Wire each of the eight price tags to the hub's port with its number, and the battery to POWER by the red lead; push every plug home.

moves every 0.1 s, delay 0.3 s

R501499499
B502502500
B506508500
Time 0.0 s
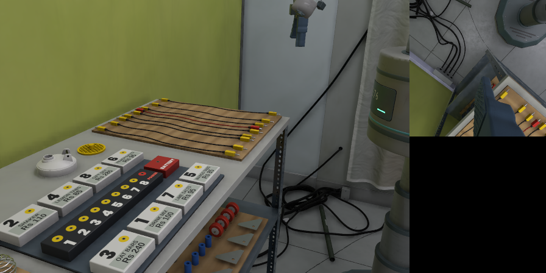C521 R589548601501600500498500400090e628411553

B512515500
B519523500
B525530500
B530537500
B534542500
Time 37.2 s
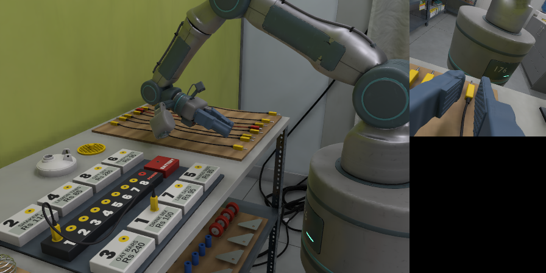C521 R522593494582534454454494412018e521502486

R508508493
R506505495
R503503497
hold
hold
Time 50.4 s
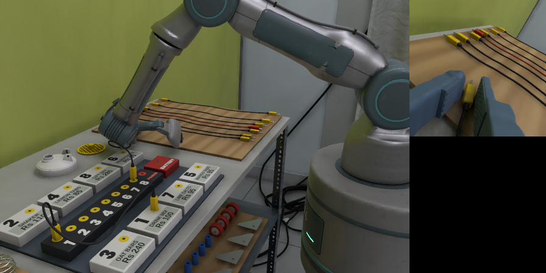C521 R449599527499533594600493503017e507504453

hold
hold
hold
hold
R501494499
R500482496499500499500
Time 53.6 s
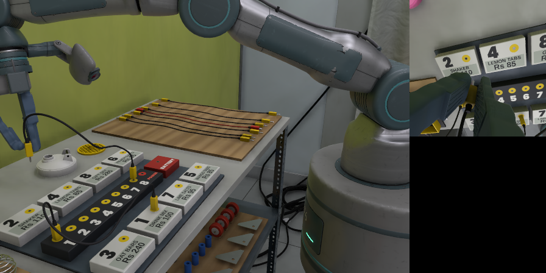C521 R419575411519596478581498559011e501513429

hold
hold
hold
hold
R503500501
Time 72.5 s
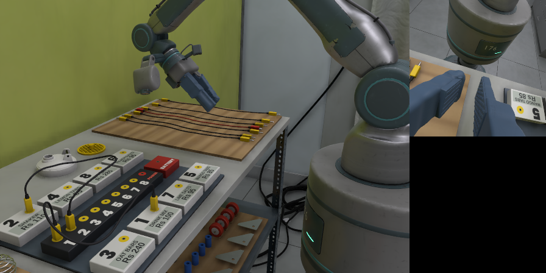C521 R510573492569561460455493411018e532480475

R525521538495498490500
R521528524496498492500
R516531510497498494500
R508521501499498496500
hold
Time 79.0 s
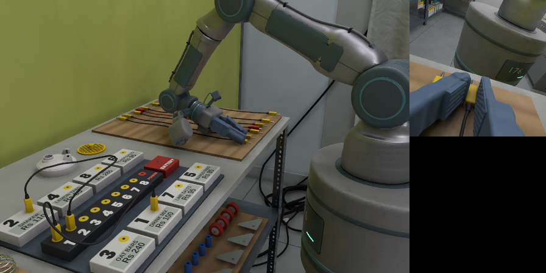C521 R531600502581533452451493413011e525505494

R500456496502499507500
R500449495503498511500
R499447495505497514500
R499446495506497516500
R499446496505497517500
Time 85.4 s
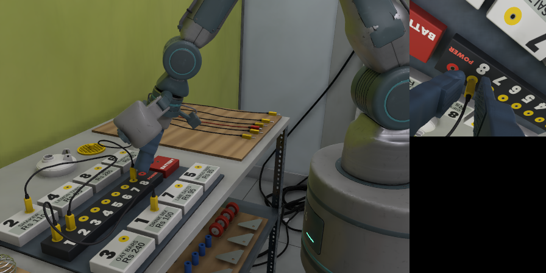C521 R469587435464593502494500400018e558454434

R506479517509490491500
R501490525512487487500
R499497529514484485500
R498501531516482483500
R498502531517481483500
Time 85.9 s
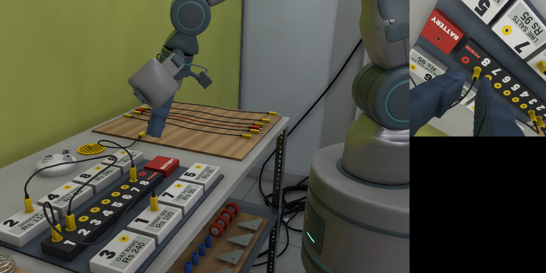C521 R475570440473596508506510401018e566451435

R497503531517481483500
R497504531517481483500
R497504531517481483500
R496504530518481483500
R495504530518481483500
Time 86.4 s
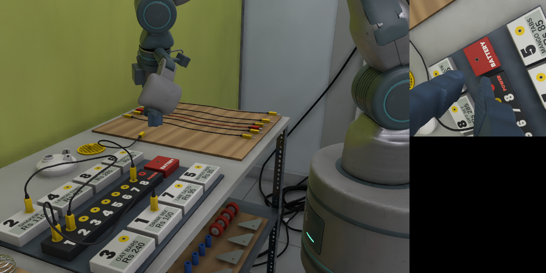C521 R473571456497595530544529415018e552457435

R495504530517481483500
R496503531517480483500
R495503531517480483500
R495504530518481483500
R495506529518481483500
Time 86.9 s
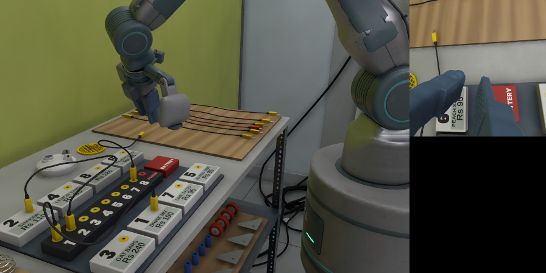C521 R470574474510578562582529451018e539465434

R495508528517480483500
R495510527516481483500
R496513523515483485500
R498517518513485487500
R500518512511488490500
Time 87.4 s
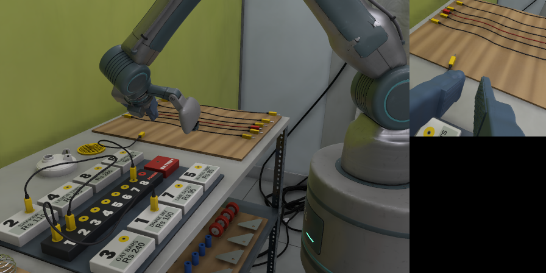C521 R467576489506555583598511486018e528473434

R501516507508491493500
R501509503504495496500
hold
hold
hold
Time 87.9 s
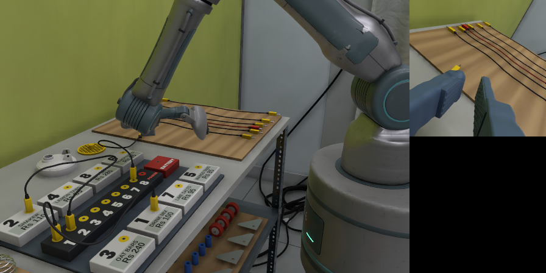C521 R465585496495537593599492509018e520481435

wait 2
R493503510500504500500
R485507521500509500500
R479513532500513500500
R479515535500514500500
R484517534500514501500
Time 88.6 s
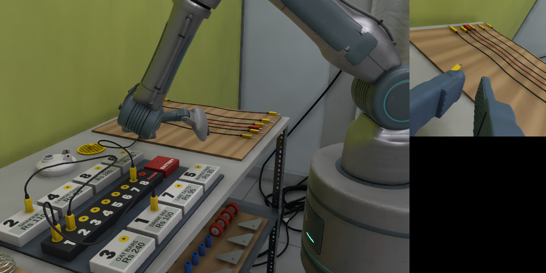C521 R463586499499537593599491505018e516485437

R491517529500512501500
R498516521500507500500
R503513514500503500500
R505509509
R504507506
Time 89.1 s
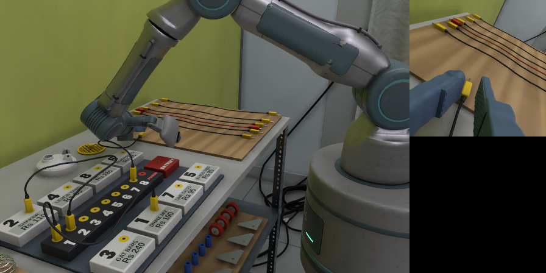C521 R455595516522538590598491480018e506503448

hold
R501500500
hold
hold
R501500500500500500483
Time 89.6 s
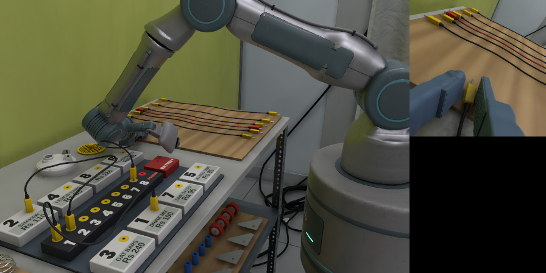C521 R456600520523538590597491479017e505506450

hold
hold
hold
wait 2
R502493498
R502482496499501501500
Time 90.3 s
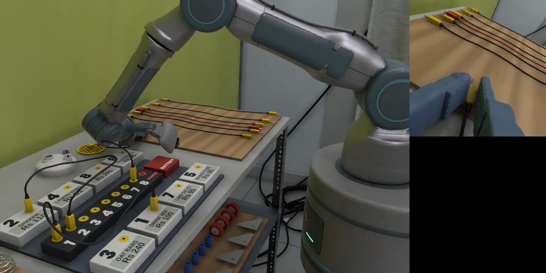C521 R456600520523537590597491479011e505506450

R502469490498503504500
R503460482496506507500
R504456474494509510500
R505456469493511513500
R505460464492513515500
R505466458491514516500
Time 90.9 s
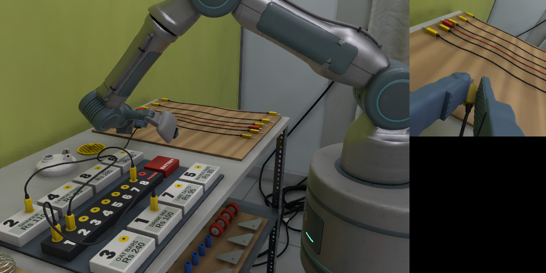C521 R457586514525543587596497474011e512493446

R506474452490515516500
R506482447490515516500
R506489444490515517500
R507494443489515517500
R507497444489515517500
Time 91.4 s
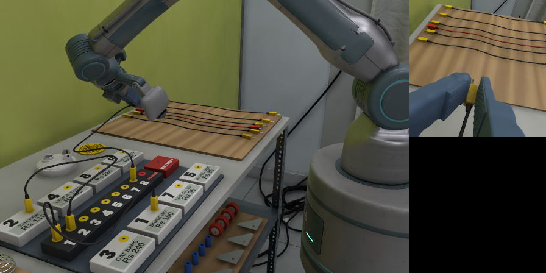C521 R459569493529563572585518450010e523478439

R506498444489515517500
R506497443489515517500
R506497443489515516500
R506497443489515517500
R505497443489515517500
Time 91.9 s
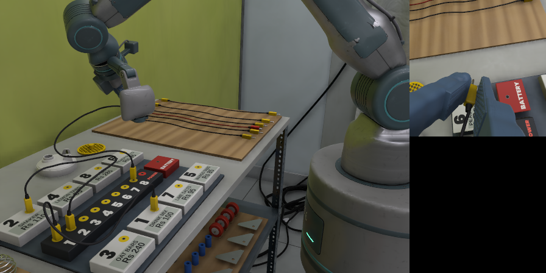C521 R462567463522583551561530426010e533469431

R505497443490515517500
R505497444490514517500
R505497444489514517500
R505496444489515517500
R505497444489515517500
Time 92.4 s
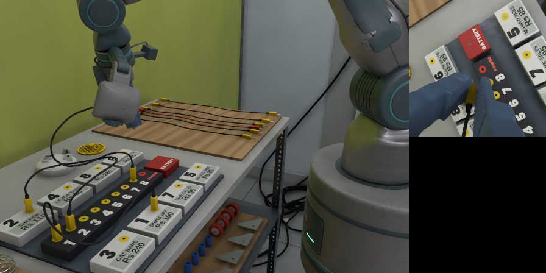C521 R465566433505595532528529409010e546461425

R505499444489514517500
R505503446490513516500
R505509447490513515500
R504520453491512514500
R504531461493509511500
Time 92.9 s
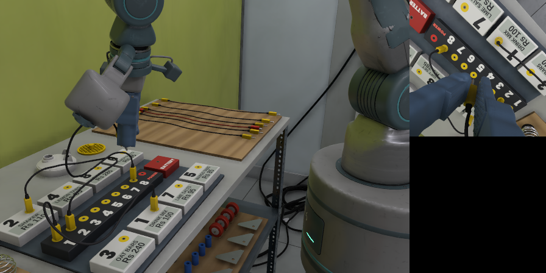C521 R467565403481597516496516401010e557456420

R503536473495506508500
R502535486497503505500
R502525496
R502511500
R501501501
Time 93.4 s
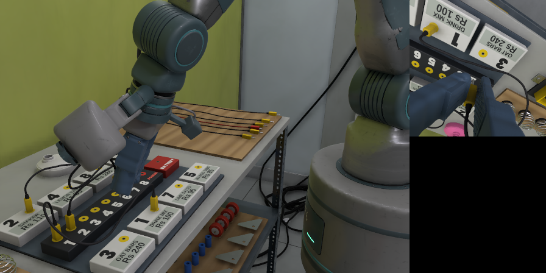C521 R468579383464593510477501403010e554459411

hold
hold
hold
hold
R501498502
hold
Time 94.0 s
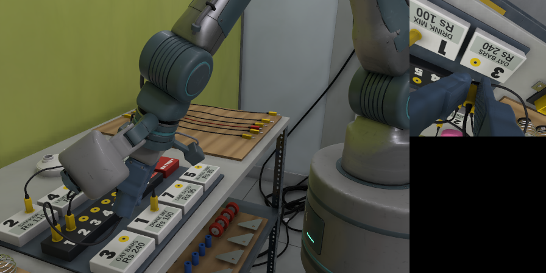C521 R468584382463593509477501403010e553460410

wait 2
R501509501499500501500
R502520502498500502500
R502521502
R502515501
R502510501
